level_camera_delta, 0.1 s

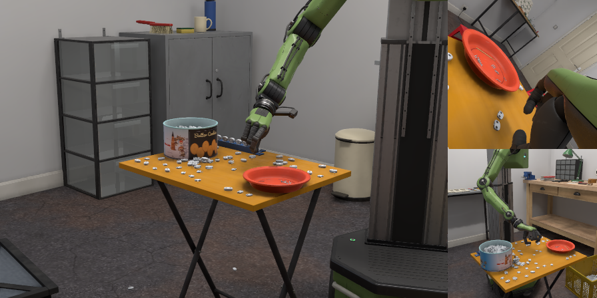R 79 399 1560, -33 90 -27, -14 -33 -93, 15, tips 18 26 107, 17 68 108, 7 43 74, -10 40 66. Base. Camera 444, 0 24 97, 100 -1 0

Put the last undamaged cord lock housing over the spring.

R501502491503525482501t500500500i500501500m500500500r500500500 B500500500
